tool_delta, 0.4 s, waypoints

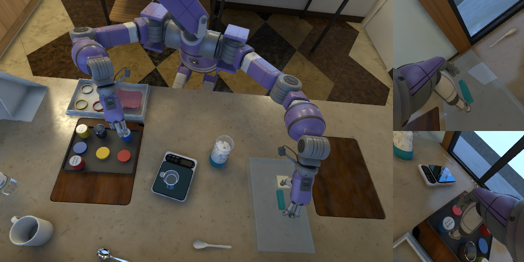R -223 742 443, 0 100 0, 31 0 -95, 63, tips 15 8 124, 23 86 125, 6 86 125, -10 40 66. L 380 747 177, 0 100 0, 4 0 100, 88, tips 15 5 124, 24 -98 126, 7 -98 125, -10 -40 66. Base. Camera 1697, 8 86 50, 100 -9 0

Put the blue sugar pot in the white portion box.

R501503542501500500499t500501500i501500499m500501500r500500500 L500500500500500500499t500500500i499500499r500500500 B500500500
